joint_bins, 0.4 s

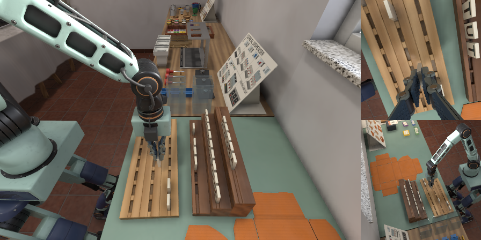R joints 25 19 34 120 -14 46 -75, 427 33 114, -1 0 -100, 100 5 -1, 7. Torso joints 268. Base. Camera 518 -292 580, -3 72 -69, 100 3 -2

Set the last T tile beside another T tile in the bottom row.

117 172 115 66 111 151 126 0 128 128 128 128
